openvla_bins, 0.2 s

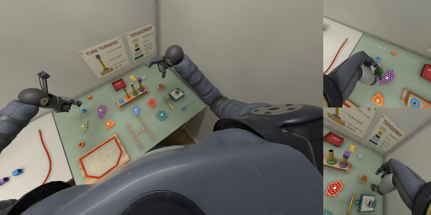R 1 -203 637, 0 43 90, -33 -85 41, 20, tips 15 23 124, 15 71 126, 6 43 74, -10 40 66, -22 39 59. L -479 -25 615, 42 7 90, 91 -11 -41, 6, tips 16 -33 124, 16 -62 126, 7 -45 63, -10 -42 56, -22 -42 50. Base. Camera 1499, 0 -43 -90

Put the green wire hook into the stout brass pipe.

128 128 128 128 128 128 53 128 128 128 128 128 128 128 128 128 128 128 128 128 128 128 150 112 120 147 146 141 0 128 128 128 128 128 128 128 128 128 128 128 128 128 128 128 128 128 128
